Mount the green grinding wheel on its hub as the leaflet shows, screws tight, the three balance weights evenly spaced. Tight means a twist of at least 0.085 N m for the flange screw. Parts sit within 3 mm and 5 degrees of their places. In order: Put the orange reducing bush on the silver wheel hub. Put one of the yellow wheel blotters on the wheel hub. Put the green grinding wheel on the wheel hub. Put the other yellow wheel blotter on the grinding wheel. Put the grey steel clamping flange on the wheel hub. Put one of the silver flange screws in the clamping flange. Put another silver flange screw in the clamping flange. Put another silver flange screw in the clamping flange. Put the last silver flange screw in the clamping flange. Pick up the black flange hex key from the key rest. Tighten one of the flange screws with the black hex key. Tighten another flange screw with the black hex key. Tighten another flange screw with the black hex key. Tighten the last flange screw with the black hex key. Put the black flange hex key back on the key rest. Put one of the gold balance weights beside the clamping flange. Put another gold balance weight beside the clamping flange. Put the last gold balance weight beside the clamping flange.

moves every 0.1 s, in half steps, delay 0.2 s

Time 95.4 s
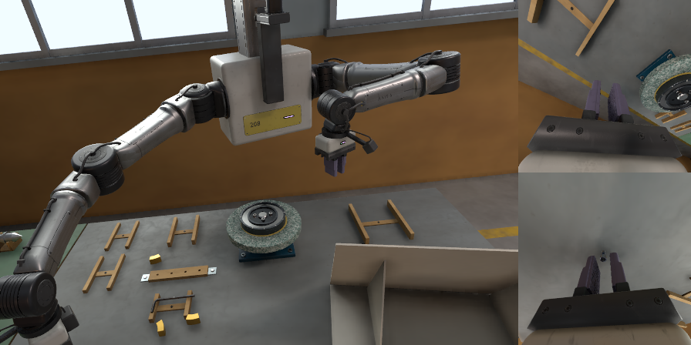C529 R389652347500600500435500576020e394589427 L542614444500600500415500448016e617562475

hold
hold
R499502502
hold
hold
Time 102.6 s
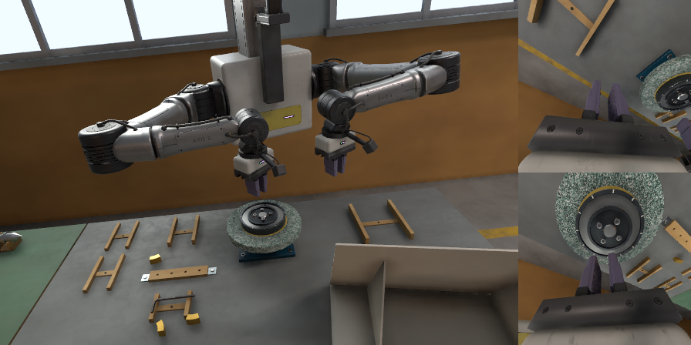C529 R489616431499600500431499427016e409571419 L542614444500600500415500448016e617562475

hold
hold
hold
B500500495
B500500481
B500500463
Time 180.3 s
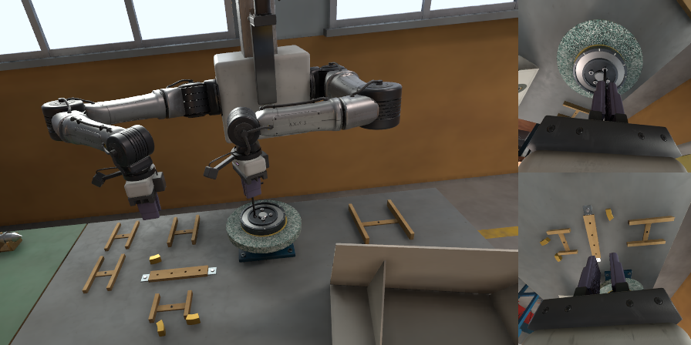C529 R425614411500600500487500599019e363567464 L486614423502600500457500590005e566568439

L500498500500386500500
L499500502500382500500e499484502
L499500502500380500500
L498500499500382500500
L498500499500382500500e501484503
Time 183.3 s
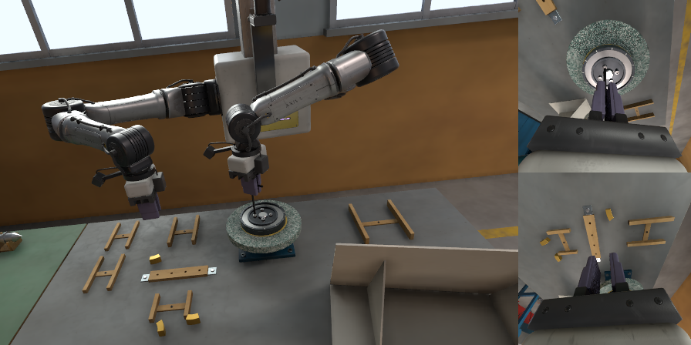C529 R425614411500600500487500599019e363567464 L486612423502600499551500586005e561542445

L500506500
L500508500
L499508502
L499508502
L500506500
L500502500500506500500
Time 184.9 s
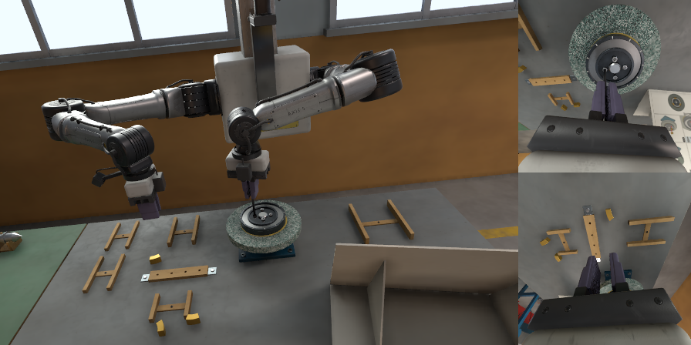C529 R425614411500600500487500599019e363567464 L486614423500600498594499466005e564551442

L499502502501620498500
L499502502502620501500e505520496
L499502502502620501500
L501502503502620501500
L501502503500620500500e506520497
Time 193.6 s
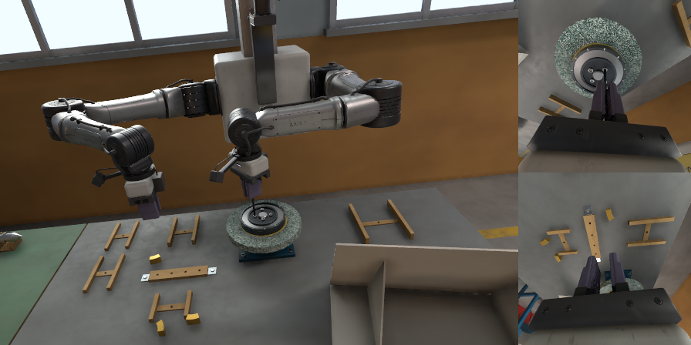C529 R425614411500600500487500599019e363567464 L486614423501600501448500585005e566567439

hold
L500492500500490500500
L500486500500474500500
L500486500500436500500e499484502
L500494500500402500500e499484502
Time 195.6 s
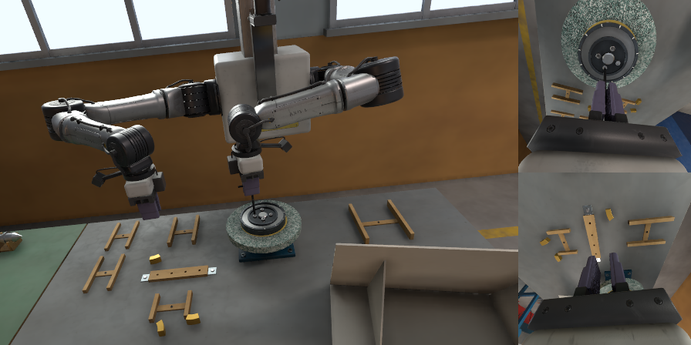C529 R425614411500600500487500599019e363567464 L486612423499600499532500405005e565554441

L501500498498382499500
L503500499500382500500e491472509
L502498501500382500500
L503498499500382500500e487468511
L501500498500382500500
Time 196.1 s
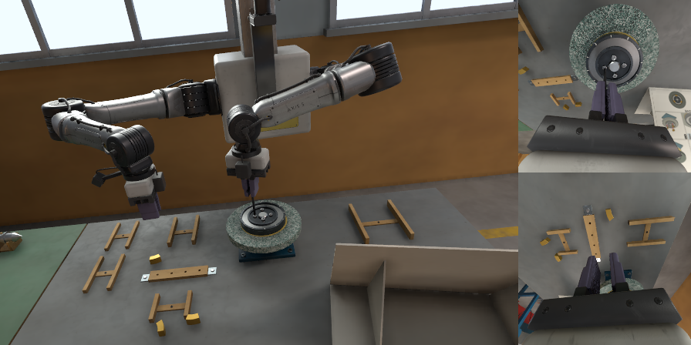C529 R425614411500600500487500599019e363567464 L486612423500600499599500484005e563547443

L500500500500382500500
L502500501498390499500e484470512
L502500501498428499500
L500498500499470502500
L500500500
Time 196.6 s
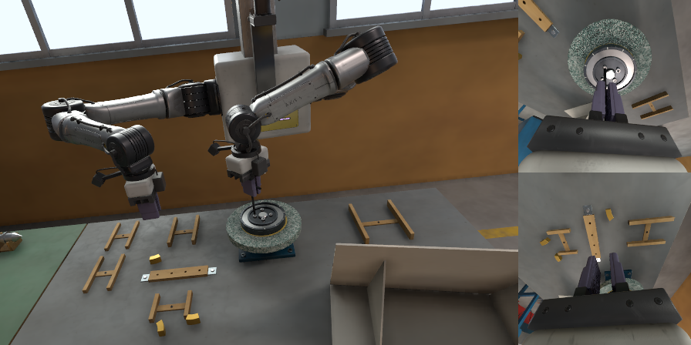C529 R425614411500600500487500599019e363567464 L486612423502600500562499579005e559539446

L500500500500498500500
L500500500
hold
hold
L500502500
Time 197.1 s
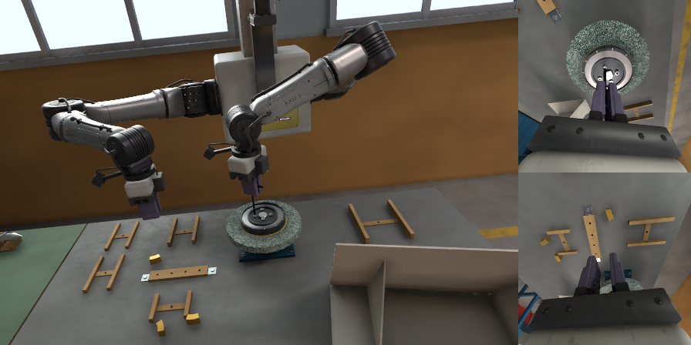C529 R425614411500600500487500599019e363567464 L486612423502600500550500587005e559538446

L500504500
L500506500
L500508500
L500508500
L499506502
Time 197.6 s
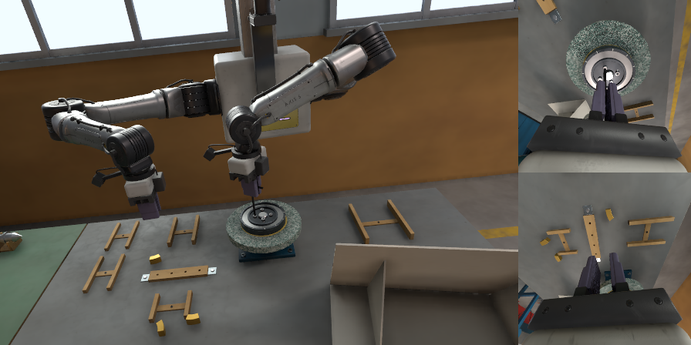C529 R425614411500600500487500599019e363567464 L486613423502600499550500587005e559538446

L500504500500506500500
L500502500500518500500
L500500500500558500500
L500500500500598500500e512522491
L500500500500618500500
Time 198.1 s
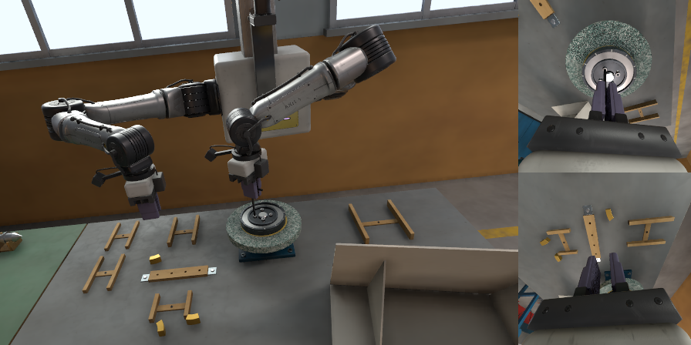C529 R425614411500600500487500599019e363567464 L486614423501600499559500581005e559539446

L498500499502620501500e513530489
L498500499503620499500
L498502499500620500500e511528492
L499502502500622500500
L499502502500622500500
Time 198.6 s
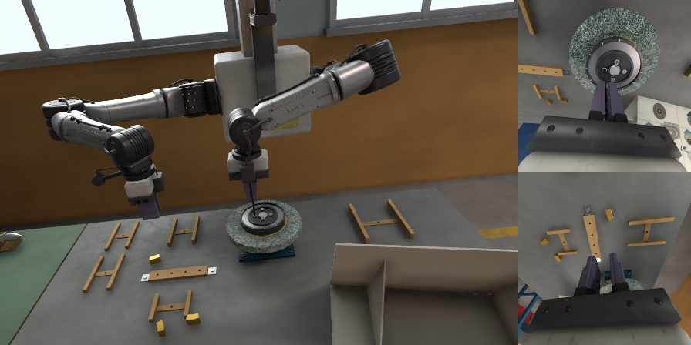C529 R425614411500600500487500599019e363567464 L486614423500600499599499487005e562547443

L499500502500622500500e508524493
L499500502503622499500
L499500502503620499500e503522495
L501500503500620500500
L501502503500622500500e505520496
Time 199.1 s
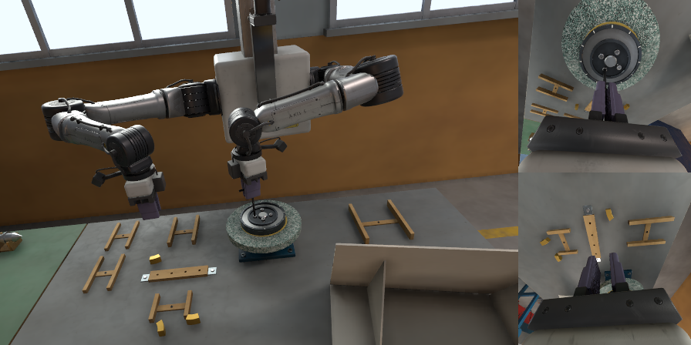C529 R425614411500600500487500599019e363567464 L486614423499600500532500405005e565554441

L502502501500622500500
L502502501503622499500e502518496
L502500501502622501500
L502500501500622500500
L502500501500620500500e499514497
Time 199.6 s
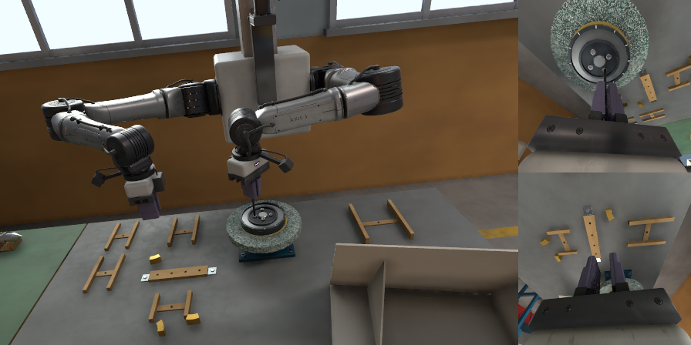C529 R425614411500600500487500599019e363567464 L486614423499600501429500430005e566559440

L502502501500620500500
L500502500500618500500
L500502500501590498500e498508499
L500500500500562500500
L502500501500548500500
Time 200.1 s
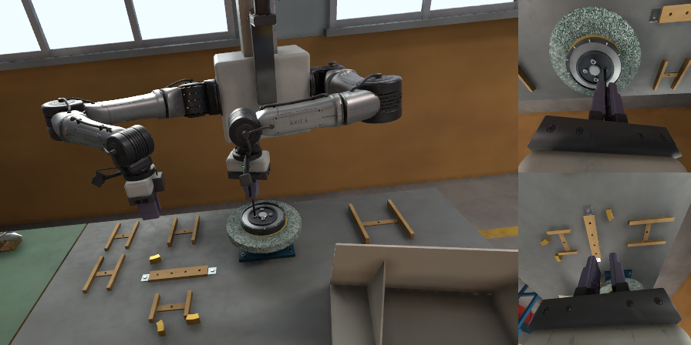C529 R425614411500600500487500599019e363567464 L486614424500600501404500529005e566564439

L500500500500544500500
L500500500503544499500
L501500498502544501500
L500500500500546500500e500500500
L500500500500542500500
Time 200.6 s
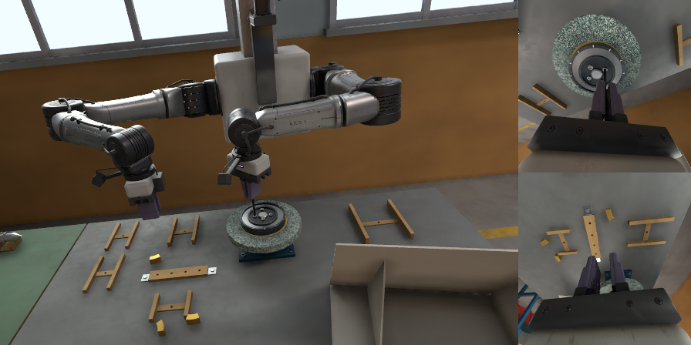C529 R425614411500600500487500599019e363567464 L486614423501600501428500570005e566566439

L500500500500528500500
hold
hold
L500500500500488500500
L500498500500476500500
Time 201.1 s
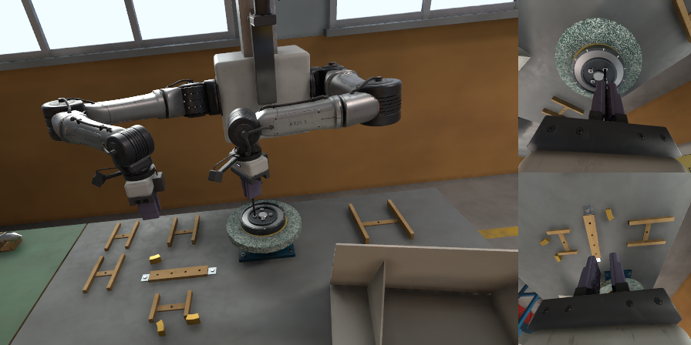C529 R425614411500600500487500599019e363567464 L486614423501600501443500582005e566566439

L500492500500478500500
L500484500500486500500
L501486498500478500500
L501490498500460500500e499486502
L503494499500430500500e501482503
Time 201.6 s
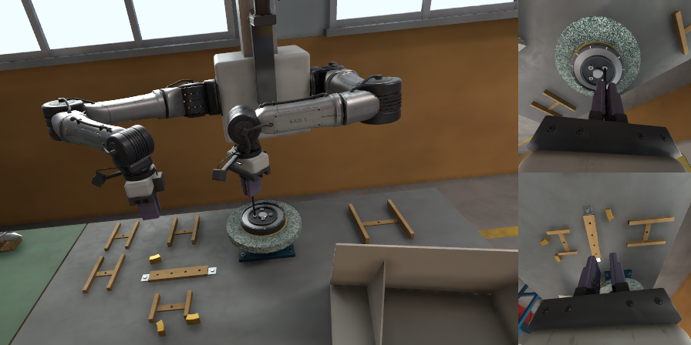C529 R425614411500600500487500599019e363567464 L486612423501600501431500573005e566565439

L504496497500404500500
L505498496500390500500
L503498495500386500500e507484504
L503498495500386500500
L505496496498386499500
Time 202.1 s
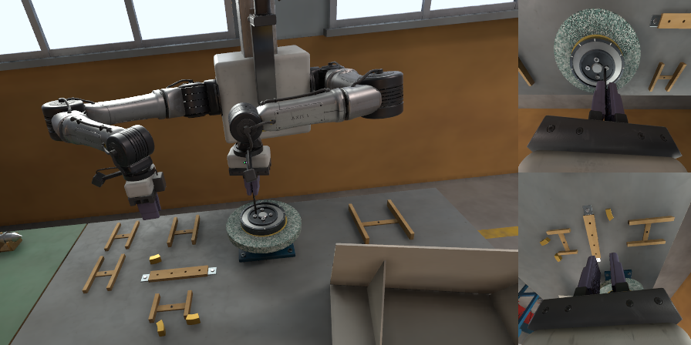C529 R425614411500600500487500599019e363567464 L487611423500600502400500503005e567562440

L505498496498384499500e504480505
L504498497500386500500
L503498495500386500500e502478505
L503498495500384500500
L505498496500386500500e499474506
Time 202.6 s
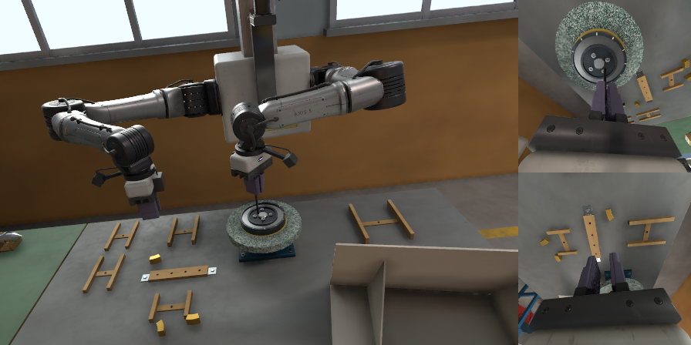C529 R425614411500600500487500599019e363567464 L488610422499600501447500415005e568557441

L505498496500386500500
L505498496500386500500
L505498496500386500500e498474508
L505498496500386500500
L505496496498384499500
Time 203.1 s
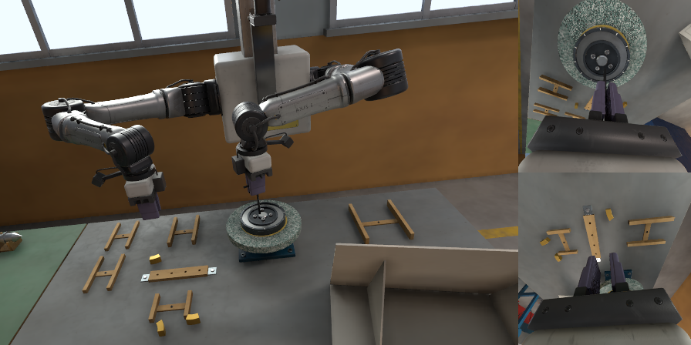C529 R425614411500600500487500599019e363567464 L489610420499600500548500412005e567551442

L505498496498384499500e492470510
L505498496500384500500
L505498496499386502500
L505498496499386502500e490470510
L504498497500386500500
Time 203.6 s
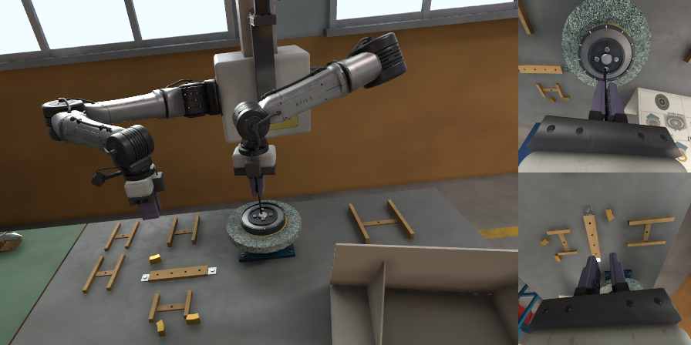C529 R425614411500600500487500599019e363567464 L491610419500600499600500499005e566543444

L505498496500388500500
L505500496500402500500e486472513
L504500497500424500500
L501500498500456500500
L500500500500482500500
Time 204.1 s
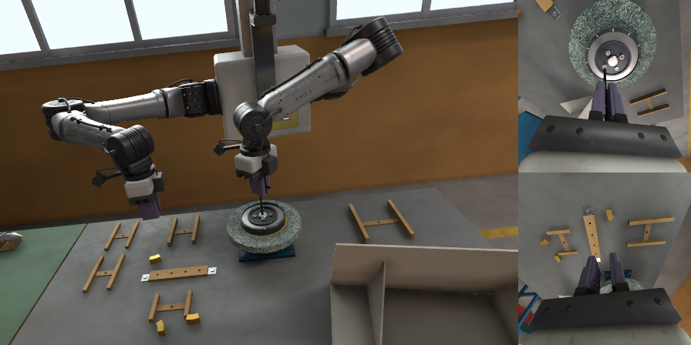C529 R425614411500600500487500599019e363567464 L492609418501600499558500581005e563536447

hold
hold
hold
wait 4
L500510500500476500500
L501518498500454500500
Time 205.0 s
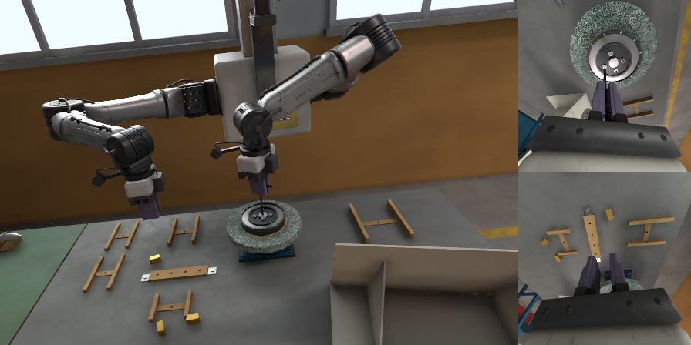C529 R425614411500600500487500599019e363567464 L492609418501600500546500589005e562535448

L500518500500464500500
L500512500
L500508500
L500506500
L500502500498506499500
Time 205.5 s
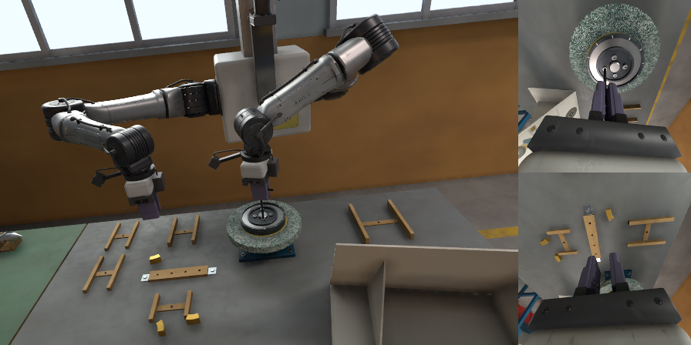C529 R425614411500600500487500599019e363567464 L492613418501600500526500597005e560535448

L500502500498518499500
L498502499500556500500
L498502499500592500500e513524489
L498502499500610500500
L498502499502614501500e516530488
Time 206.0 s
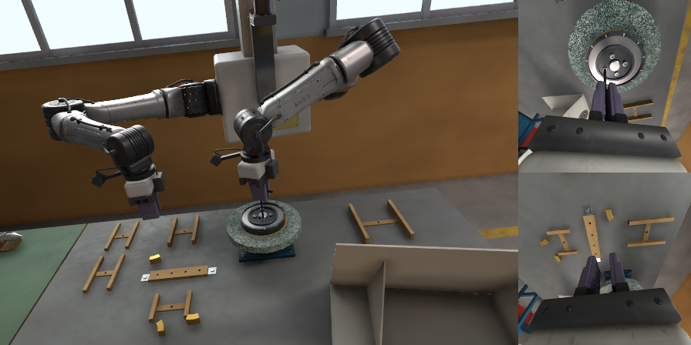C529 R425614411500600500487500599019e363567464 L492613418502600499551500586005e561537447

L498502499502614501500
L498502499500614500500
L498502499500614500500e514528492
L500502500502614501500
L500502500500614500500e511526492
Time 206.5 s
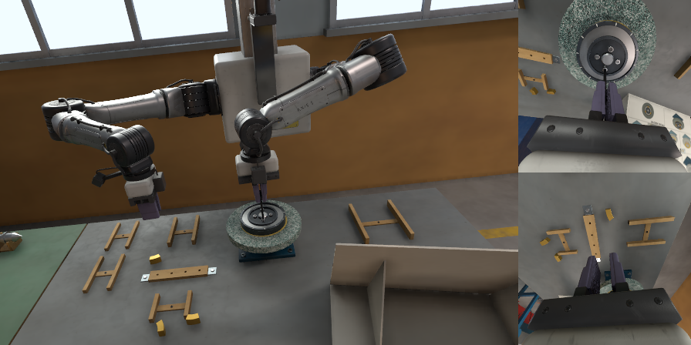C529 R425614411500600500487500599019e363567464 L491613418501600498600499500005e565544444

L499502502500616500500
L499502502500616500500e508524493
L499502502500614500500
L499502502500614500500e507522495
L499502502502614501500
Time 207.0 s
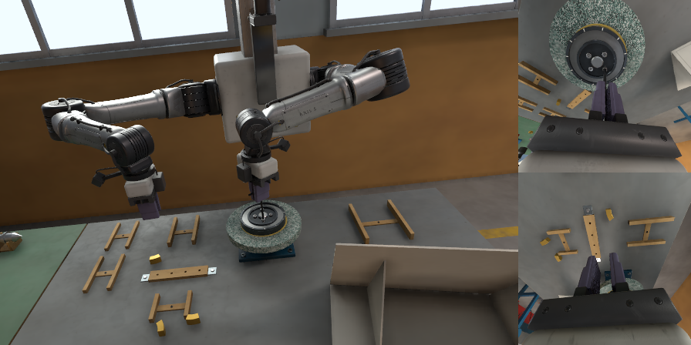C529 R425614411500600500487500599019e363567464 L491613418499600499541499409005e568552442

L500502500502614501500e505522496
L502502501500614500500
L501502503500612500500
L502502501500612500500e502516496
L502502501500614500500
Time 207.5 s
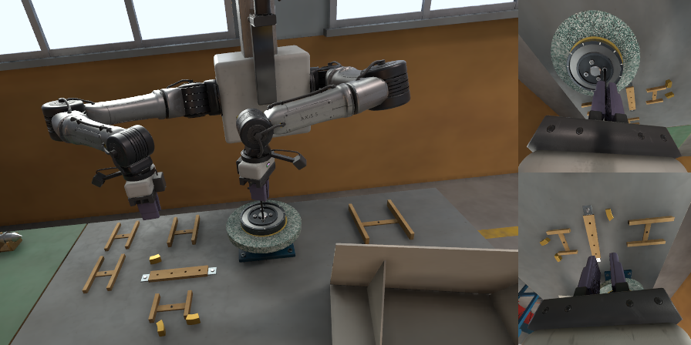C529 R425614411500600500487500599019e363567464 L491613418499600500450500413005e570557441

L502502501500614500500
L500502500500614500500e499514497
L501502498500612500500
L501502498500614500500
L501502498500614500500e501514498
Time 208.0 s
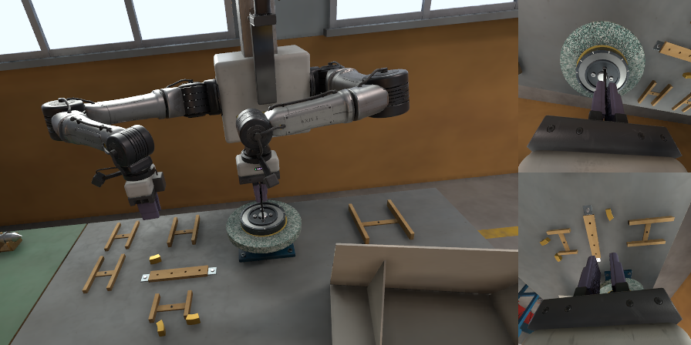C529 R425614411500600500487500599019e363567464 L491613419500600502400500499005e570561440

L501502498500614500500
L501502498500606500500e498506499
L500502500500566500500
L500502500500524500500
hold
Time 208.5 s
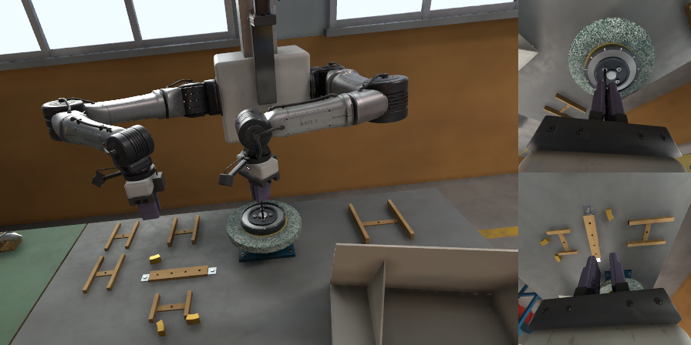C529 R425614411500600500487500599019e363567464 L492613418502600501444500583005e570564440

hold
L500494500500490500500
L500486500500474500500
L500486500500438500500
L499494502500402500500e499486502
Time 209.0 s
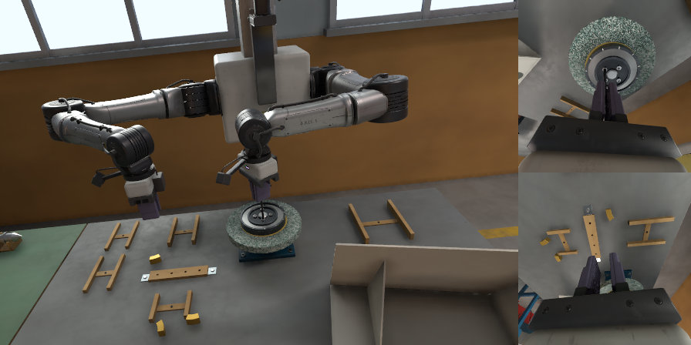C529 R425614411500600500487500599019e363567464 L492612418501600501441500581005e570564440

L497498501500384500500
L497498501498382499500
L500500500498382499500e503482504
L499500502500382500500
L498500499499382502500e498480504
